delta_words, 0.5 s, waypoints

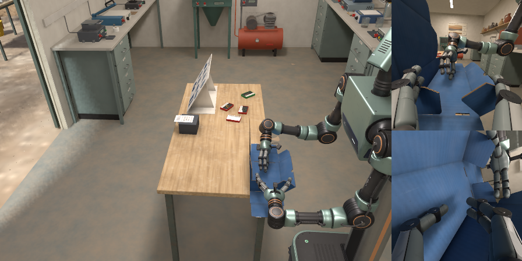R 312 1121 1283, -14 57 -81, -38 -79 -49, 33, tips 0 -24 144, 12 26 147, -12 26 146. L 325 1065 1147, 14 -1 99, 99 1 -14, 126, tips 0 78 144, 12 -74 147, -12 -71 147. Base. Camera 1955, -2 56 83, 100 4 0

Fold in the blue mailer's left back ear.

R right 2 down 13 away 3 tipright 1 open 35t500465502i500500500m500499500 L left 27 down 4 away 4 tipleft 3t500494502i500500500m500496499 B500500500
